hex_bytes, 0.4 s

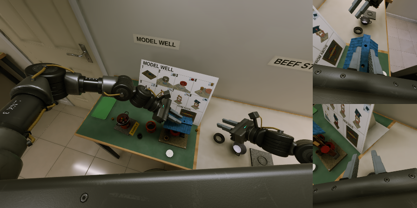R 327 569 268, -47 60 65, 81 0 58, 31. L 104 525 268, 82 52 -24, -28 0 -96, 19. Base. Camera 708, 0 83 56, 100 0 0

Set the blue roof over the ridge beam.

800800800800800800B71794805847800800800FFD800800800
